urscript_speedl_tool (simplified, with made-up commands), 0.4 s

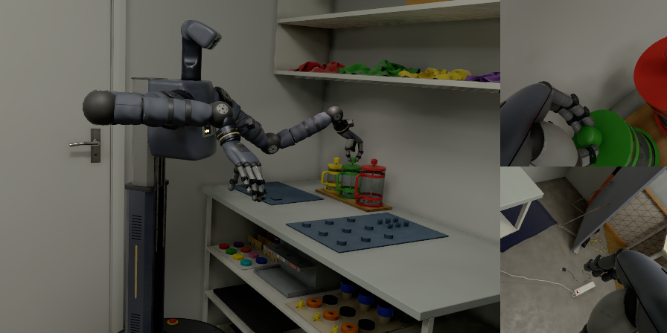R 7 325 1361, 0 100 0, 70 0 -72, 96, tips 15 -12 123, 21 106 124, 4 106 125, -13 107 122, -28 104 102. L 482 375 2311, 0 100 0, -92 0 -39, 18, tips 15 -30 124, 24 -64 125, 6 -63 125, -10 -42 56, -22 -42 51. Base. Camera 565, 1 19 98, 100 -5 0

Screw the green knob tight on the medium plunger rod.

right: speedl(in_tool([0.000, 0.000, 0.000, 0.00, 0.00, 0.00]), a=5)
right: rq_move(0)
right: set_thumb([0.000, 0.000, 0.000])
right: set_index([0.000, 0.000, 0.000])
right: set_middle([0.000, 0.000, 0.000])
right: set_ring([0.000, 0.000, 0.000])
right: set_little([0.000, 0.000, 0.000])
left: speedl(in_tool([-0.001, 0.000, 0.000, 0.00, 0.00, 1.74]), a=5)
left: rq_move(246)
left: set_thumb([0.000, 0.000, 0.000])
left: set_index([0.000, 0.000, 0.000])
left: set_middle([0.000, 0.000, 0.000])
left: set_ring([0.000, 0.000, 0.000])
left: set_little([0.000, 0.000, 0.000])
set_base([0.000, 0.000, 0.000])
